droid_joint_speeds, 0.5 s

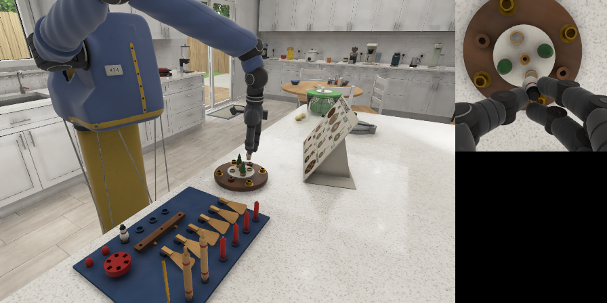R joints 111 2 -117 92 -61 24 62, 727 169 135, -7 4 -100, -48 88 7, 2, tips 0 -14 176, 15 15 179, -15 5 176. Torso joints 777. Base. Camera 1274 -555 530, -62 67 -42, 73 68 0

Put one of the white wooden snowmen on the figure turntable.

[-0.08, -0.03, -0.03, -0.04, 0.03, -0.06, -0.05, 1.00, 0.000, 0.000, 0.000, 0.000, 0.000, 0.000, 0.000, 0.000, 0.000, 0.000, 0.000, 0.000, 0.000]
